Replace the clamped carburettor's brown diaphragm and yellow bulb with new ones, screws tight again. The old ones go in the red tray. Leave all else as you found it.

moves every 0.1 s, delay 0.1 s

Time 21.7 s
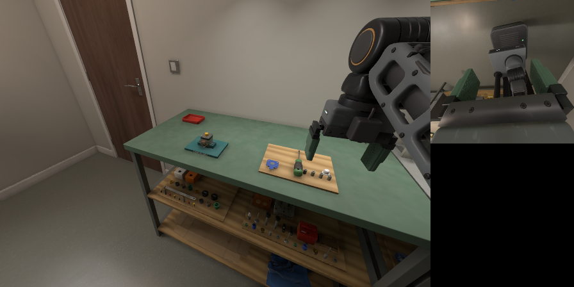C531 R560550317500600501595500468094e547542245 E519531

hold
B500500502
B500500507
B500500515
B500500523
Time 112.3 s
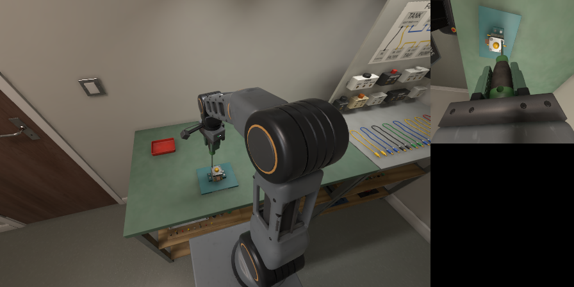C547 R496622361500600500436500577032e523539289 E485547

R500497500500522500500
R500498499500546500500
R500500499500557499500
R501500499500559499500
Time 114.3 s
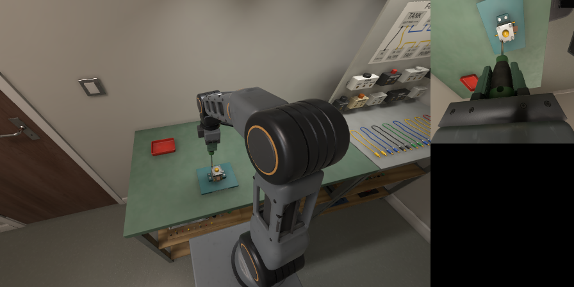C547 R495621361500600500505500400032e523539288 E485547

R500499501500559499500
R500500501501555500500
R501503500501535500500
R501505499500513500500
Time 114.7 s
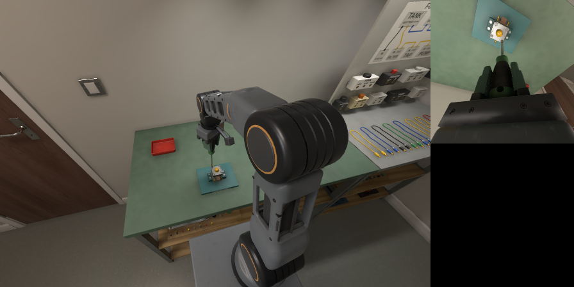C547 R495622361500600500428500431032e523539289 E485547

hold
hold
R499503500499475500500
R499503500499450500500
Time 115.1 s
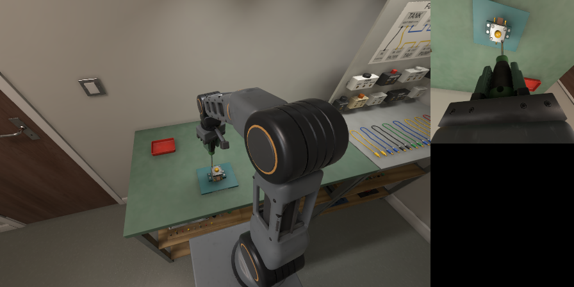C547 R495622361500600501420500440032e523539289 E485547

R499503499500441500500
R500503499500440500500
R500503499500439500500
R500503499499439500500
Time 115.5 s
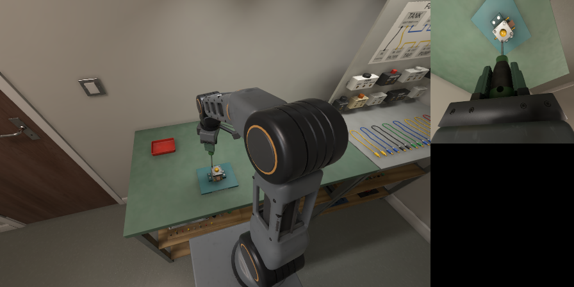C547 R495622361500600501486501401032e523539289 E485547

R501503499499439500500
R501503499499440500500
R501503499499440500500
R501503499499439500500
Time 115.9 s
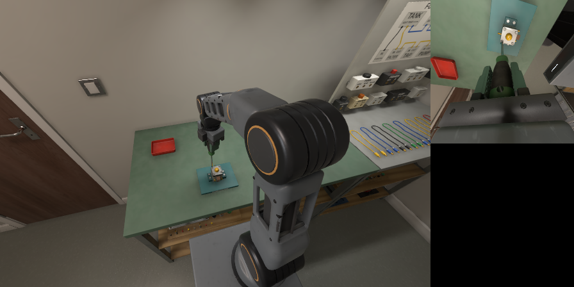C547 R495622361500600500568500427032e523539289 E485547

R501503499499439500500
R501503500500439500500
R501503500500439500500
R501503500499440500500
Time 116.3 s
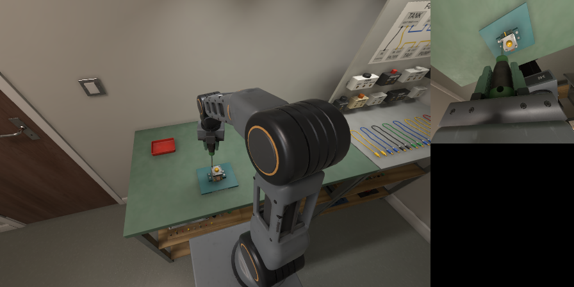C547 R496622361500600500600500507032e523539288 E485547

R501503500499440500500
R501503500500439500500
R501503500500439500500
R500503501499440500500
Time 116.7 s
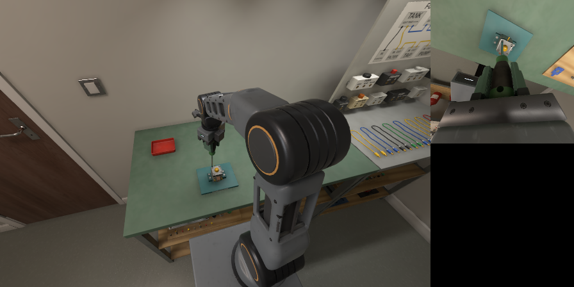C547 R496622361500600500557500582032e523539288 E485547

R500503501499440500500
R500503501500439500500
R500503500500439500500
R500502500500443500500
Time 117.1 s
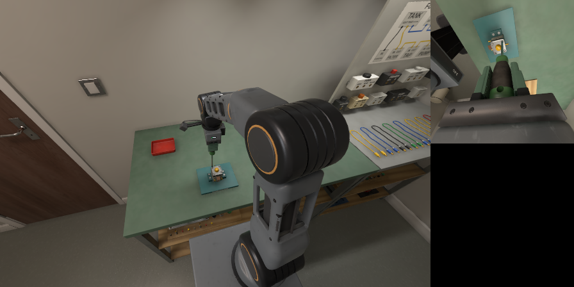C547 R496622361500600500473500596032e523539289 E485547

R500500500500464500500
R500498500500490500500
R500497500500522500500
R501498500500547500500
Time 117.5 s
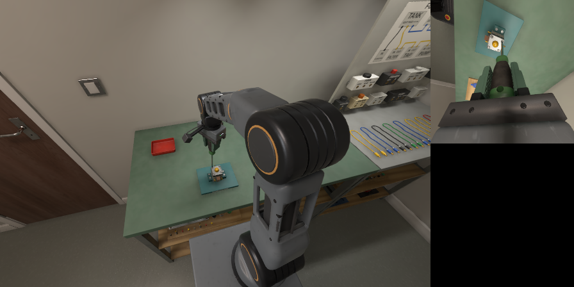C547 R496622361500600500429500570032e523539288 E485547

R501499499500557500500
R500500499500559500500
R500500499500559500500
R500500499500559500500
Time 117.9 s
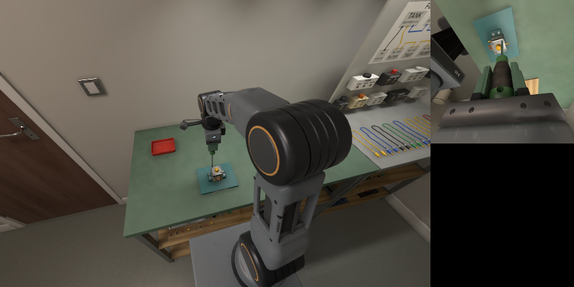C547 R496621361500600500498500600032e523539288 E485547

R500499499500559500500
R499499499499560500500
R499500499499560500500
R499500500500559499500
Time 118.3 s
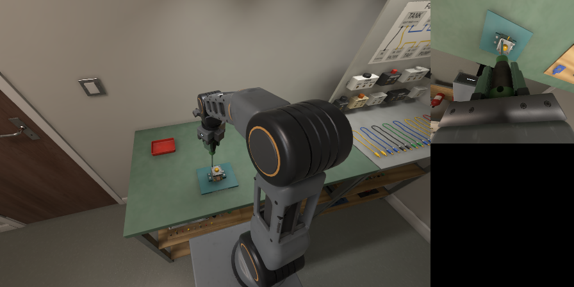C547 R496621361500600500576500565032e523539288 E485547

R499500500500559499500
R499500500500559500500
R499500501501560500500
R500500500501560500500
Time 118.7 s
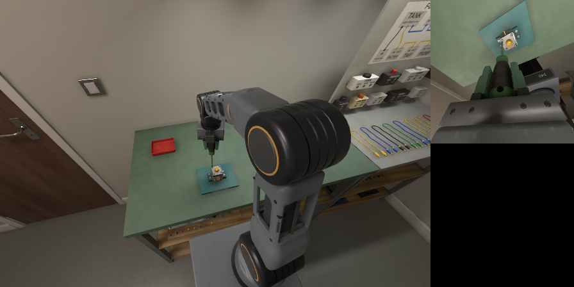C547 R495621361500600500598500482032e523539288 E485547

R499500500500559500500
R499499501500559500500
R500499501500559500500
R500500501500560500500
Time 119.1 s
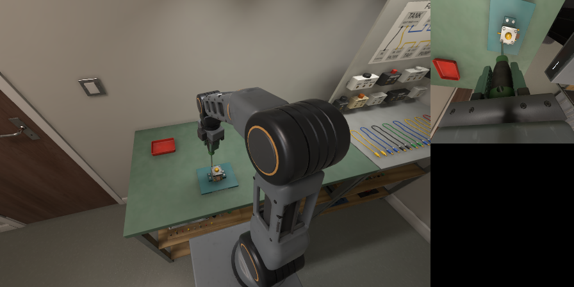C547 R495621361500600500548500412032e523539288 E485547

R500500501500560500500
R500500501500559499500
R501500501500559499500
R501500500500555500500
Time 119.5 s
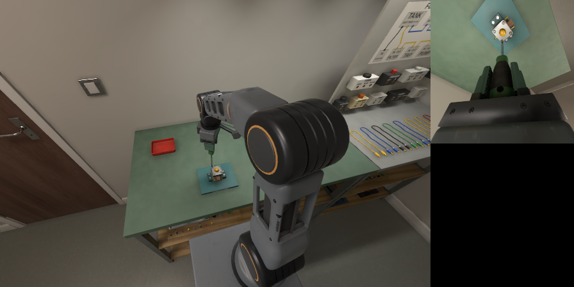C547 R495621361500600500462500408032e523539289 E485547

R500502500500535500500
R500504500500513500500
R500504500
R500504500500500500500
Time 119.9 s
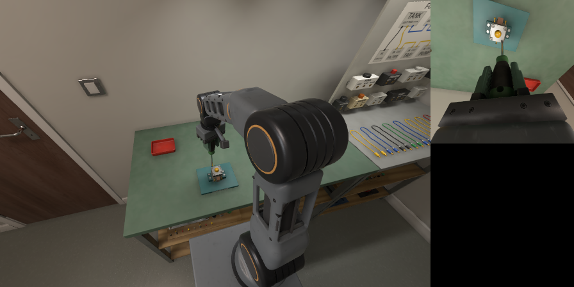C547 R495622362500600500420500440032e523539289 E485547

hold
hold
R500504499500475500500
R500504499500450500500
R500503499499440500500
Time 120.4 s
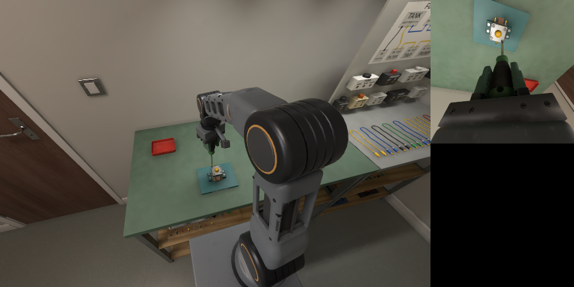C547 R495622361500600500429500430032e523539289 E485547

R500503499499440500500
R500503499499440500500
R500503498500439500500
R500503498500439500500
